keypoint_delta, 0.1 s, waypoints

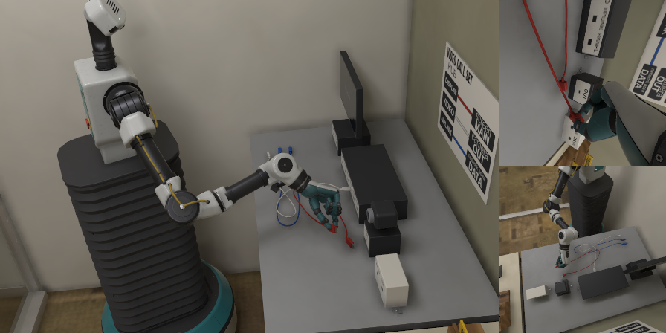R 131 1088 1235, 25 60 -76, 84 25 48, 1, tips 15 35 124, 16 56 126, 7 45 65, -10 42 58, -22 41 52. Base. Camera 1192, -6 57 82, 100 10 0

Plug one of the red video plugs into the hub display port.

R481491518493462476480471472t500508498i501492498m500500500r501499500l500500500 B500500500
